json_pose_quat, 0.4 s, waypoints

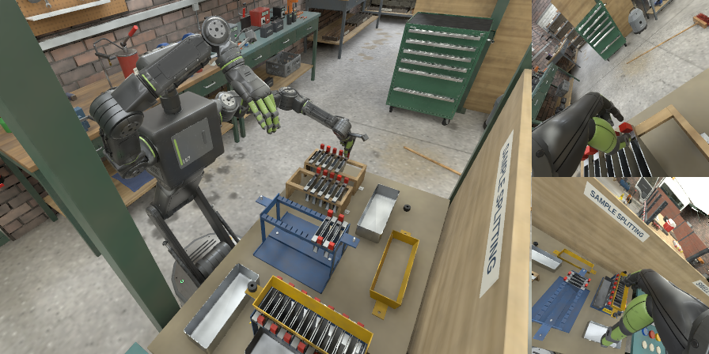R 427 9 624, 0 0 -100, 100 0 0, 96, tips 15 -12 123, 21 106 124, 4 106 125, -13 107 122, -28 104 102. L 426 635 132, -1 0 -100, 11 -99 0, 14, tips 15 -27 124, 15 -67 125, 7 -43 74, -10 -41 66, -21 -39 59. Base. Camera 892 -489 1024, -50 55 -67, 77 64 -5
{"right": {"position": [0.427, 0.009, 0.624], "rotation": [0.000, 0.707, 0.707, -0.001], "gripper": 0.096, "thumb": [0.015, -0.012, 0.123], "index": [0.021, 0.106, 0.124], "middle": [0.004, 0.106, 0.125], "ring": [-0.013, 0.107, 0.122], "little": [-0.028, 0.104, 0.102]}, "left": {"position": [0.426, 0.635, 0.132], "rotation": [0.000, 0.998, 0.055, -0.004], "gripper": 0.014, "thumb": [0.015, -0.027, 0.124], "index": [0.015, -0.067, 0.125], "middle": [0.007, -0.043, 0.074], "ring": [-0.010, -0.041, 0.066], "little": [-0.021, -0.039, 0.059]}, "base": [0.000, 0.000, 0.000]}

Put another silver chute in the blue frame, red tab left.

{"left": {"position": [0.427, 0.635, 0.125], "thumb": [0.015, -0.026, 0.125], "middle": [0.006, -0.044, 0.075]}}
